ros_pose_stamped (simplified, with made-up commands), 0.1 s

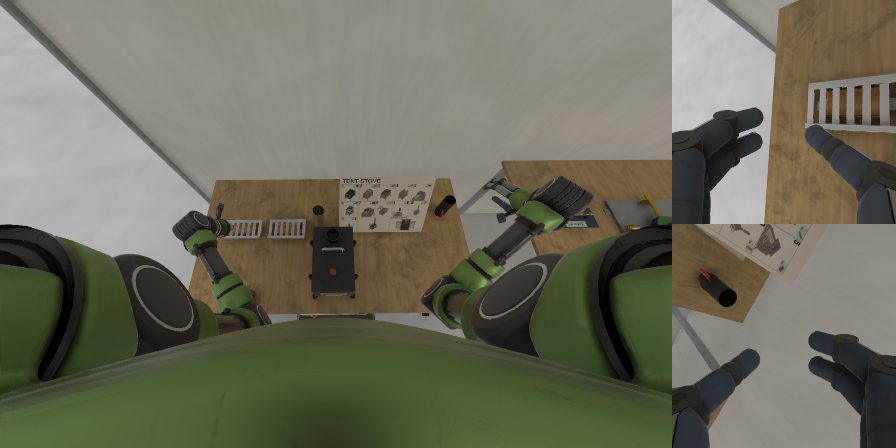R 484 -515 443, 74 14 -66, 46 61 65, 40, tips 0 -29 146, 12 28 147, -12 28 146. L 461 478 257, 48 49 -73, -1 -82 -57, 34, tips 0 26 146, 12 -25 146, -12 -25 147. Base. Head 0 66. Camera 92 -1 1070, 41 0 -91, 0 -100 0
right_pose: {position: {x: 0.4845, y: -0.5148, z: 0.4430}, orientation: {x: 0.373, y: 0.831, z: 0.238, w: 0.337}}
right_gripper: {position: 0.0397}
right_thumb: {thumb_x: 0.0000, thumb_y: -0.0289, thumb_z: 0.1458}
right_index: {index_x: 0.0115, index_y: 0.0283, index_z: 0.1468}
right_middle: {middle_x: -0.0115, middle_y: 0.0276, middle_z: 0.1465}
left_pose: {position: {x: 0.4606, y: 0.4784, z: 0.2566}, orientation: {x: -0.926, y: 0.079, z: -0.232, w: 0.286}}
left_gripper: {position: 0.0341}
left_thumb: {thumb_x: 0.0000, thumb_y: 0.0261, thumb_z: 0.1455}
left_index: {index_x: 0.0115, index_y: -0.0252, index_z: 0.1463}
left_middle: {middle_x: -0.0115, middle_y: -0.0250, middle_z: 0.1466}
base: {forward: 0.0000, left: 0.0000, turn_left: 0.000}
head: {pan: 0.001, tilt: 1.149}

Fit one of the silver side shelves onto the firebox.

right_pose: {position: {x: 0.4845, y: -0.5142, z: 0.4428}, orientation: {x: 0.373, y: 0.831, z: 0.237, w: 0.337}}
right_gripper: {position: 0.0396}
right_thumb: {thumb_x: 0.0000, thumb_y: -0.0288, thumb_z: 0.1459}
right_index: {index_x: 0.0115, index_y: 0.0287, index_z: 0.1467}
right_middle: {middle_x: -0.0115, middle_y: 0.0275, middle_z: 0.1463}
left_pose: {position: {x: 0.4628, y: 0.4766, z: 0.2383}, orientation: {x: -0.943, y: -0.107, z: -0.200, w: 0.244}}
left_gripper: {position: 0.0347}
left_thumb: {thumb_x: 0.0000, thumb_y: 0.0264, thumb_z: 0.1456}
left_index: {index_x: 0.0115, index_y: -0.0256, index_z: 0.1464}
left_middle: {middle_x: -0.0115, middle_y: -0.0252, middle_z: 0.1465}
